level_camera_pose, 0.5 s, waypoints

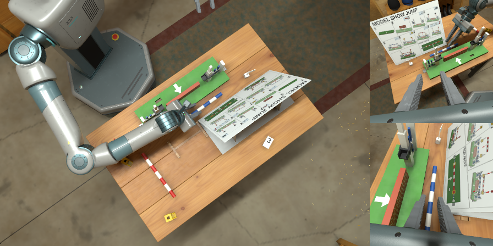R 55 1395 262, 46 82 34, 59 1 -81, 30. L 84 1141 612, 20 77 -61, -95 0 -31, 44. Base. Camera 2292, 0 99 14, 100 -1 0
R514849315546582534559501419030 L521785403520577439405500469044 B500500500

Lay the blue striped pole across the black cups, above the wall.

R520863320546582534560500420030
